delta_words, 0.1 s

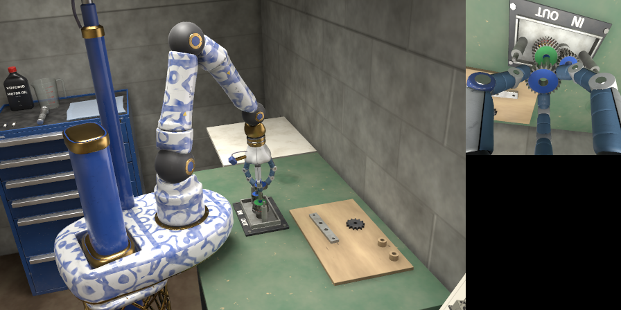R 40 746 1364, 4 100 3, 9 -3 100, 36, tips 0 -26 146, 22 13 146, -23 14 146. Base. Camera 891, -3 42 91, 100 7 0

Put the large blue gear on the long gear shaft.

R left 4 down 3 away 6 tipnear 1 tipleft 2 close 14t500515494i481491492m518488491 B500500500
